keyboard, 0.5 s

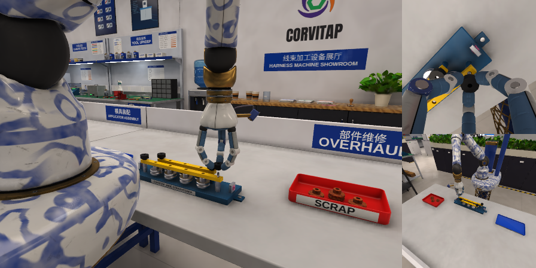R 43 199 556, 0 100 0, -25 0 -97, 19, tips 0 -17 146, 16 9 146, -15 8 146. Base. Camera 1111, 0 22 98, 100 0 0

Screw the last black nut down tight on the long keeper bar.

> f7 x15 index -1 1 -1
